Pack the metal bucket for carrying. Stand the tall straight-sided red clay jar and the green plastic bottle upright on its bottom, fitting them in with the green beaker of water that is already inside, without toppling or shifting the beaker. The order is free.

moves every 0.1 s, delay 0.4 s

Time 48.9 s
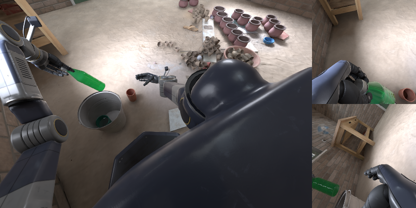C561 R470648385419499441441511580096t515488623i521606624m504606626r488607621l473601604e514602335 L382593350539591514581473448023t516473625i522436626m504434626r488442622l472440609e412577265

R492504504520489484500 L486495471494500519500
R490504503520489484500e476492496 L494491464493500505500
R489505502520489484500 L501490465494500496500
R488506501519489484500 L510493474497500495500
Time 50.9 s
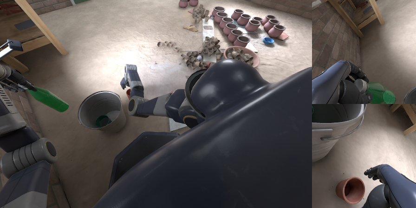C561 R446674384524597505407522530096t515488623i521606624m504606626r488607621l473601604e482607305 L363590323500600500584500446022t516473625i522436626m504434626r488442622l472440609e405590253

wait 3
R500511500
R499524500
R499532500
R499533499
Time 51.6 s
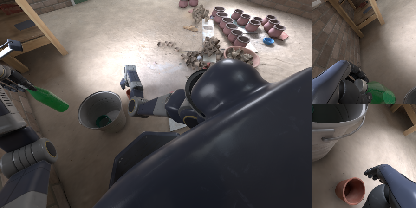C561 R446674383524597504407521531096t515488623i521606624m504606626r488607621l473601604e482607305 L363590323500600500584500446022t516473625i522436626m504434626r488442622l472440609e405590253

R499528499
R500519500t500504501i500496501m500496500r500495500l499496502
R500509500t500511501i500488501m500488500r500487500l500489505
Rt500515501i500487501r500487500l500489505
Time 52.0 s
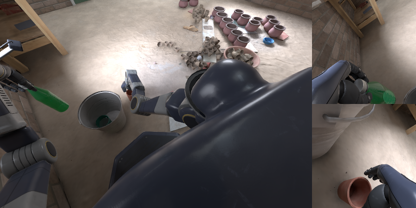C561 R445688383524597504407522530096t515488623i521606624m504606626r488607621l473601604e486607309 L363590323500600500584500446022t516473625i522436626m504434626r488442622l472440609e405590253

Rt500513500i500489500m500489500r500487500l500495502
Ri500495500r500495500l500498501
Rt500506501m500499500r500498500l500502499
Rt500518501i500490501m500497500
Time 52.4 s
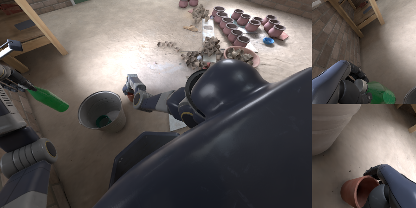C561 R442692383524597505407522529082t515499624i521594626m504596626r488595621l473591608e486605313 L362589321500600500585500447022t516473625i522436626m504434626r488442622l472440609e405589252

Rt501531498i499484500m500493499
R500497500i499483500m500492499
R500488500t501530496i499480499m501488499r500496500l500497501
R500475500i499479499m501487499r500494500
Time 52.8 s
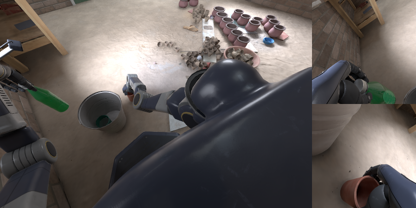C561 R442692383524597505407521529073t515504625i521592625m504594626r488590621l473591608e486605313 L362589321500600500585500447022t516473625i522436626m504434626r488442622l472440609e405589252

R499459498t501528496
R498446496e485498480
R496438494e483494482
R495435493500501500500e484491485
